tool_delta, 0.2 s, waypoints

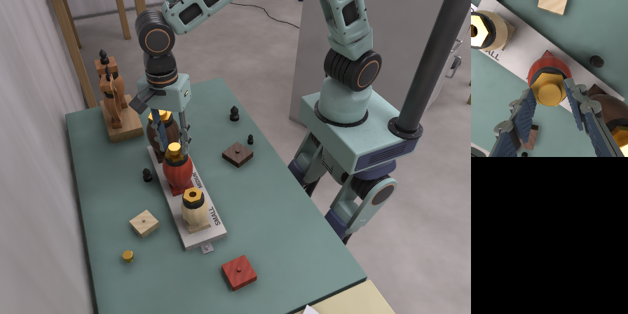R -150 598 650, 1 100 0, -97 0 26, 41. Base. Camera 1673, 0 70 71, 100 0 0

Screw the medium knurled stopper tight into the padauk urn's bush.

R500500499500501444500
